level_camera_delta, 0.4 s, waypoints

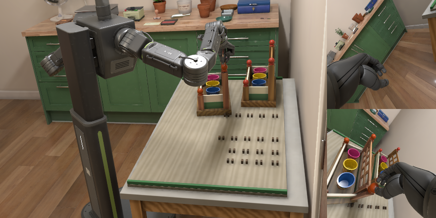R 217 628 1788, -1 100 1, 58 0 81, 11, tips 13 28 104, 20 52 105, 5 52 105, -8 33 55, -18 33 50. L -404 771 2311, -2 100 2, -53 1 -85, 16, tips 12 -25 105, 20 -53 106, 5 -54 105, -8 -34 56, -18 -33 50. Base. Camera 910, -4 43 90, 99 10 0

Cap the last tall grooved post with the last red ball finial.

R500504500499500500499t500499501i500499501m500498501r500500500l501500500 L500500500500500500499t500500500i500500500m499500500r500500499l500500500 B500500500
